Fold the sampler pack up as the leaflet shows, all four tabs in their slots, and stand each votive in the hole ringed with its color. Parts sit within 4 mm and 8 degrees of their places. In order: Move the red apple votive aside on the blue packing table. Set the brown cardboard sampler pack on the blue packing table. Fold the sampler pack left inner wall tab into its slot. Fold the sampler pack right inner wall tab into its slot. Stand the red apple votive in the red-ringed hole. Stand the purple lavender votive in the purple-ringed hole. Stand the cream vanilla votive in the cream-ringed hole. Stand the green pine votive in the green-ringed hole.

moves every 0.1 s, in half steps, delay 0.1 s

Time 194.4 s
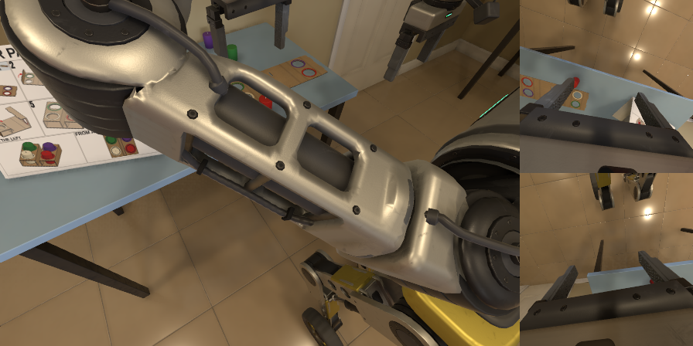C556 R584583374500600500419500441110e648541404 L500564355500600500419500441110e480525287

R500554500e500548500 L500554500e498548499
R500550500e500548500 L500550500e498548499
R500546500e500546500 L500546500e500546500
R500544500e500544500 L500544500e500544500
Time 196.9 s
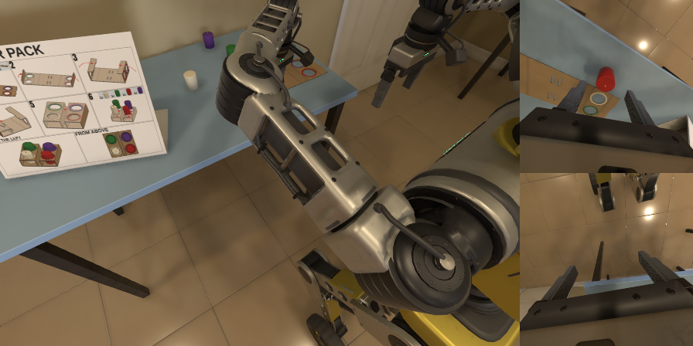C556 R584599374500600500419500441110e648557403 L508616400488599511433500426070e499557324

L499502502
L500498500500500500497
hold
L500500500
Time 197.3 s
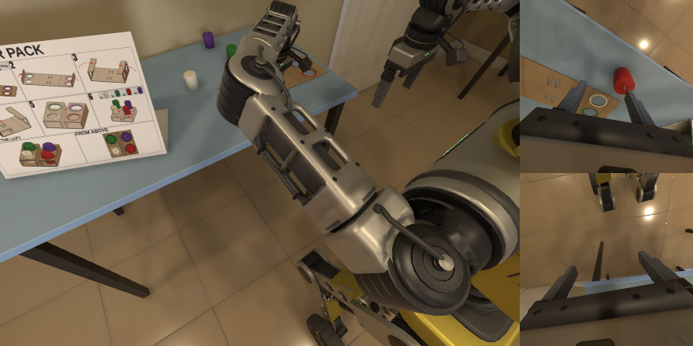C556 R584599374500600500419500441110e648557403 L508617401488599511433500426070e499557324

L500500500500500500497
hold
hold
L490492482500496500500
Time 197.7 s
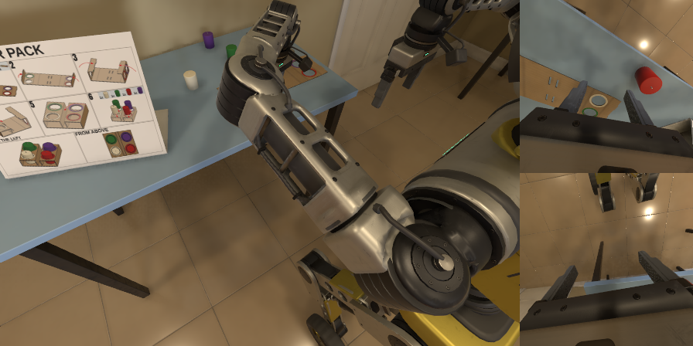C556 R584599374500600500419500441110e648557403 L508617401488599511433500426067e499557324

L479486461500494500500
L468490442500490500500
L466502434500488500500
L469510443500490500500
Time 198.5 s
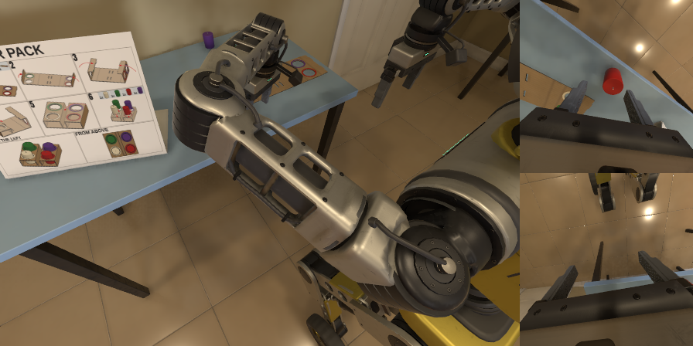C556 R584599374500600500419500441110e648557403 L499617384487599510440500420067e486554310

hold
L495510490
L488522481
L486538489
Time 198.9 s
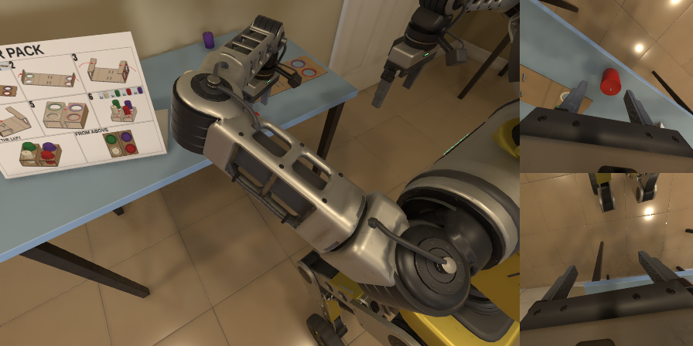C556 R584599374500600500419500441110e648557403 L498619382487599510440500420067e485555308

L490550501500500500497
L495546504
L496532502
L499516502
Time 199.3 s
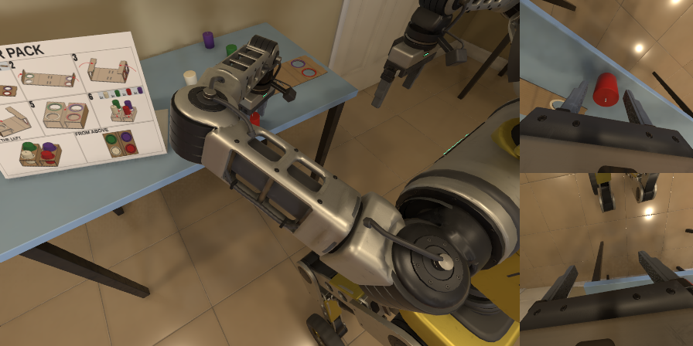C556 R584599374500600500419500441110e648557403 L496628383487599510440500420064e484559309

L499506502
hold
L500500500500500500470
hold
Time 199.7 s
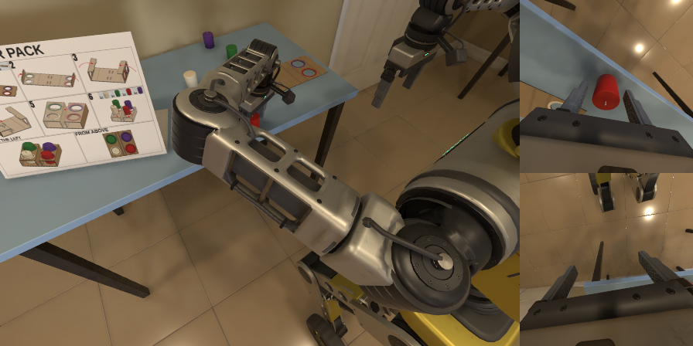C556 R584599374500600500419500441110e648557403 L496629383487599510440500420052e484560309

hold
hold
hold
L500500500500500500493
hold
L500500500500500500504
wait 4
L500486500
L496470500500498500500
L474460500500486500500
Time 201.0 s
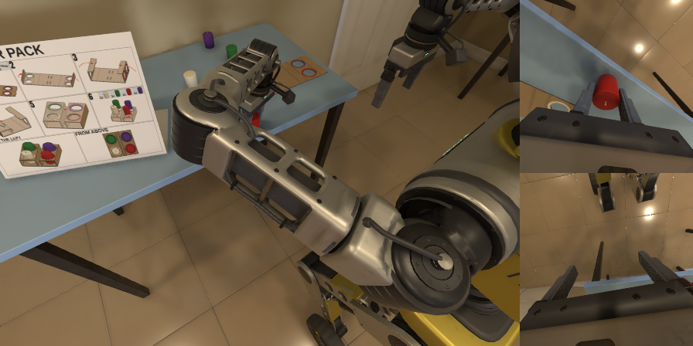C556 R584599374500600500419500441110e648557403 L496627383487599510440500420041e484558309

L448464501500472500500
L428476502500462500500
L422492501500458500500
L422510501500458500500
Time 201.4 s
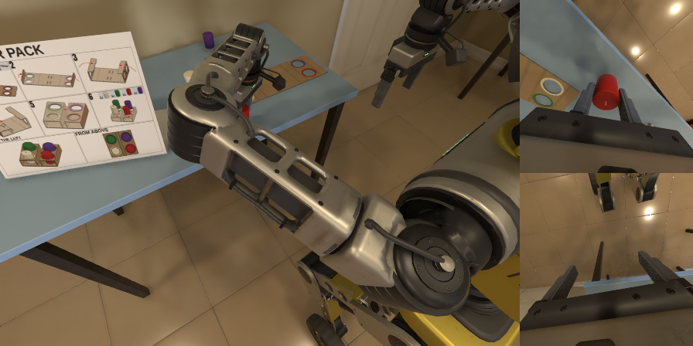C556 R584599374500600500419500441110e648557403 L484621383485599507459500409041e484558308

L429520501499460502500
L455528500499476502500
L483532501501492503500
L497526501
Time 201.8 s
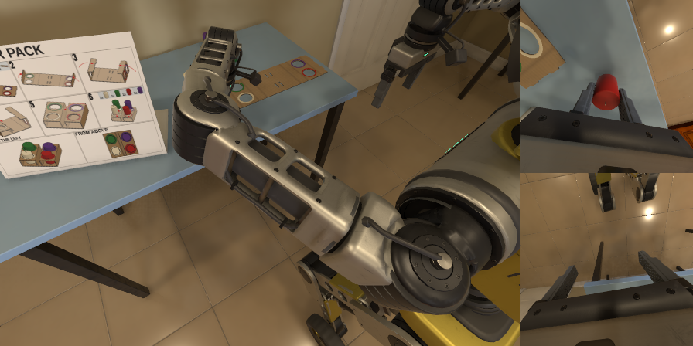C556 R584599374500600500419500441110e648557403 L472625383484599503481499402041e484562310

L500518500500500500500
L500510500
hold
hold
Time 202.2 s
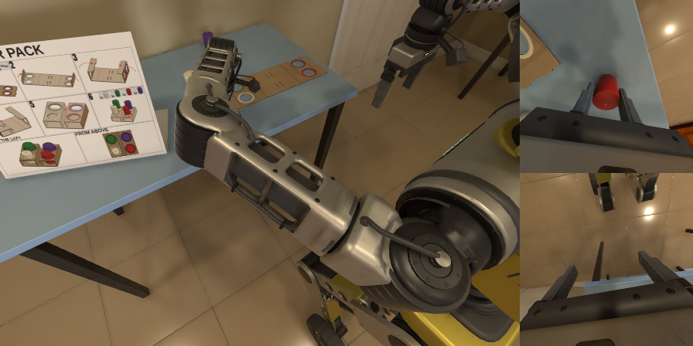C556 R584599374500600500419500441110e648557403 L472629383483599503481500402041e484563310

L500500500500500500523
hold
hold
hold
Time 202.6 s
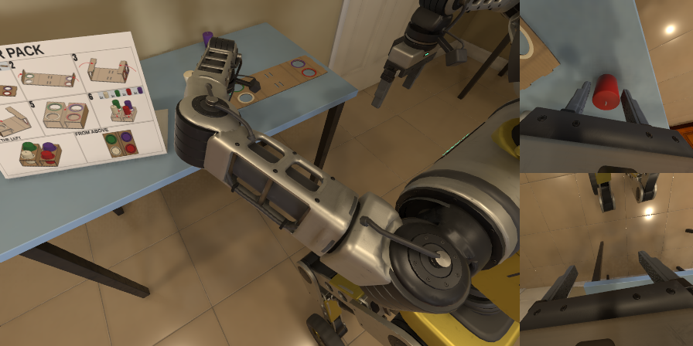C556 R584599374500600500419500441110e648557403 L472629383483599503481500402064e484563310

R500498500491502499500 L503488499
R502496501475506499500 L506468499
R502490501458516500493 L510442499e504464493
R501486503442526499500 L514418497
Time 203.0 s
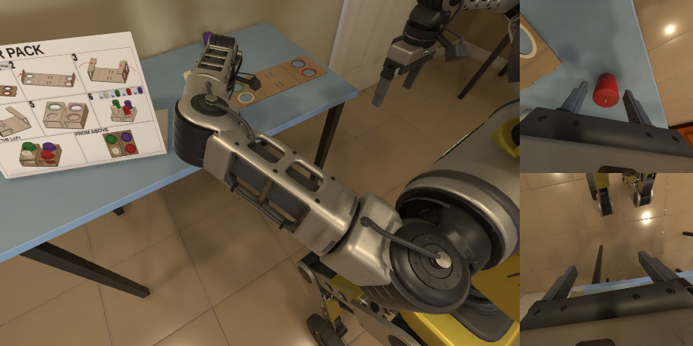C556 R584599374501599488417494444110e651559403 L473624383483599503481500402064e484559309

R497482505432536500490 L517426503504494493500
R491478511427546497500 L518462513512482484500
R483476516429554493495 L522490525520466475497
R479478522432558488500 L529496537528452463500
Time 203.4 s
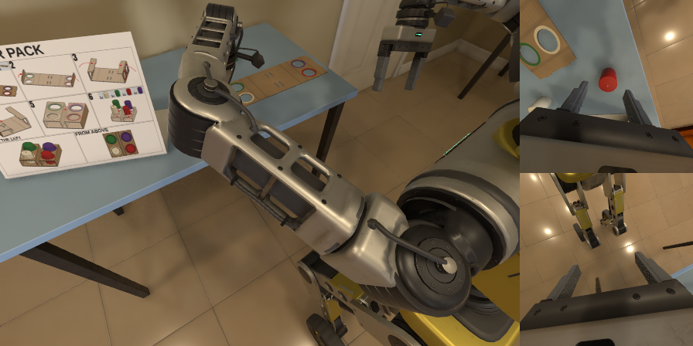C556 R582594376491581442405475479093e658567403 L477612384490599508490507401064e484556308

R477480526434562485495e527520491 L533488546533442455497
R474480531437562480500 L531482552534436448500
R472482534439562476494 L532476555533434443500
R471486539439562474500 L529472556531434439500
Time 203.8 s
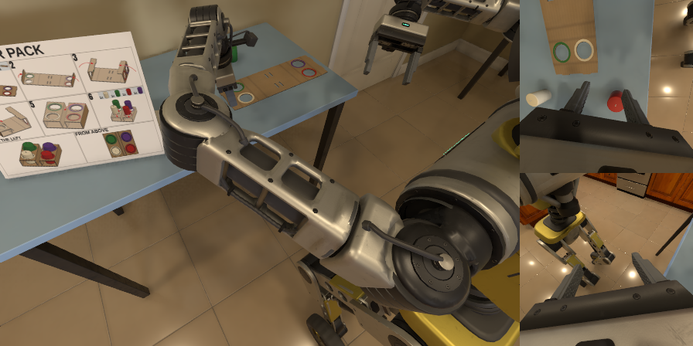C556 R577590382467549420406491533082e663572401 L483609395515593533539525411058e481561304

R469488542438562471495 L523468554527434437495
R470490545436560470500 L518464551524436435500
R468494548435556469495 L512462550521438433497e488520481
R469498549436554467500 L507460549520440430500
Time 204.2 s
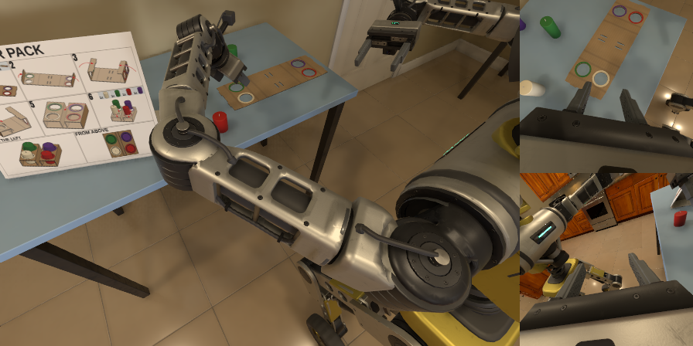C556 R571587391439523424432534565072e669575398 L488602406532573561583509445050e478566300

R470500552433552468495 L502460546518442426500
R470502552430550468500e521498489 L498460541516446425500
R471504555429550470495 L492460540515448422495
R471506555428548472500 L490462536513452419500
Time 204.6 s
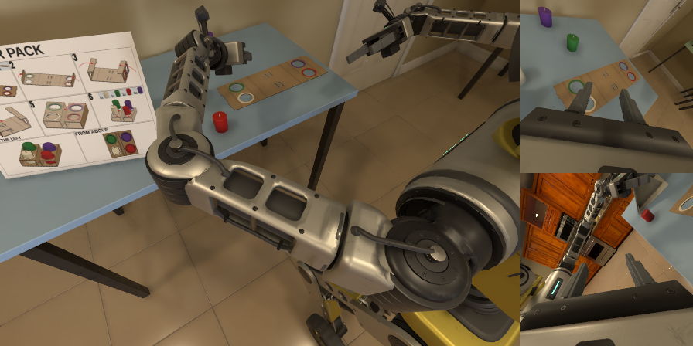C556 R564588402417507445470578555062e672575396 L488594416533545583592464482045e476571298

R472510556425546472494 L486464534513454419497
R474512557423544476500 L483468532511456417500
R476514558423544480495 L480474528511460415500
R477518556421542484500 L477476526512464413500
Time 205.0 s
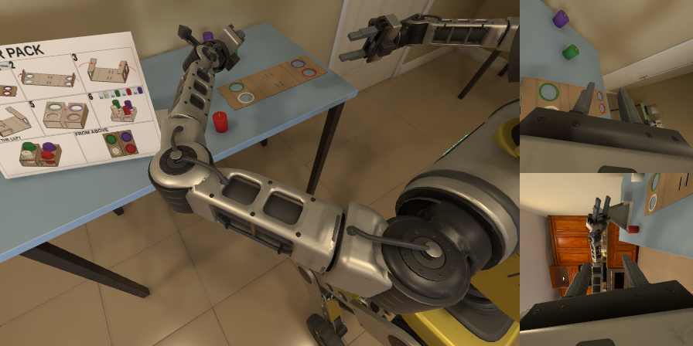C556 R558590414403502474499600509051e674576395 L485586423523519596556417503042e476575298

R477518556421542486495 L475480522512466413495
R477518556419542490500 L474484519512468413500
R480520556419542494495 L474490519512470413497
R481524554419542497500 L473496516513472411500
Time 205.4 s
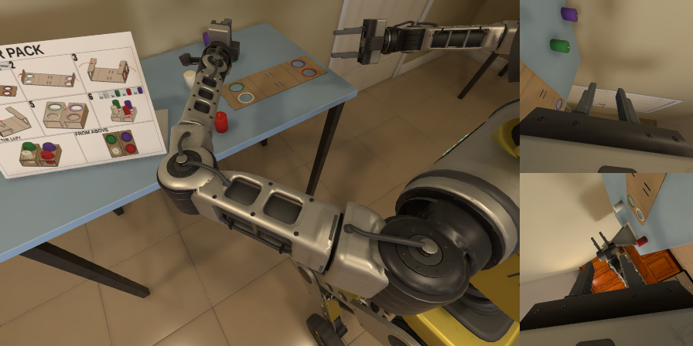C556 R553594426400504504502587450041e672577396 L479582427504501600493400501034e478581301

R482524552420542500495 L474502515513474411500
R483524551422542504500 L474508515515474411500
R483524546428540507494 L477514514515474411495
R486526545431538509500 L478522512515476411500
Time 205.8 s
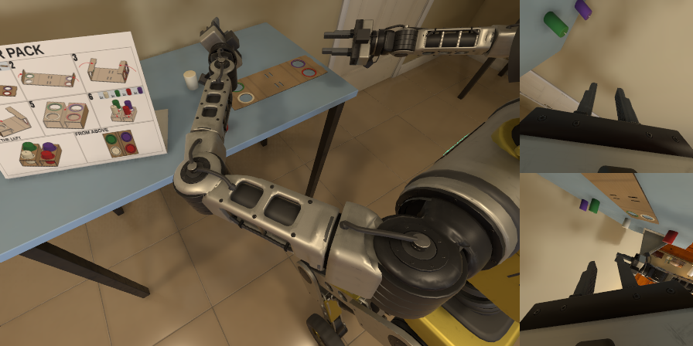C556 R549599437405513529480544413030e668585398 L474583431483495598434427485029e482591305

R488524546432540512495 L481524512515478411497
R487526548429544515500 L484530511515478411500
R485528547427548518500 L486536510515476411500
R486528545427552523500 L492542509515474411500e545534533
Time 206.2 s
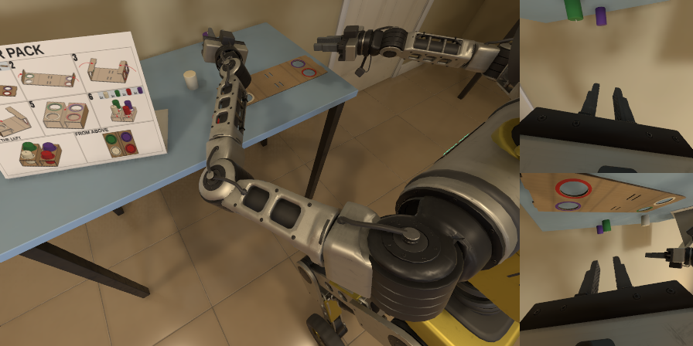C556 R546605447415525546451494413025e659598398 L470589433465502594407485465026e491601311

R486530545429554524500 L496546510514472412500
R485532543431554528500 L500548507514472412500
R486532541434556530500 L506556506513470411500
R486532541436558531500 L511560505512468413500
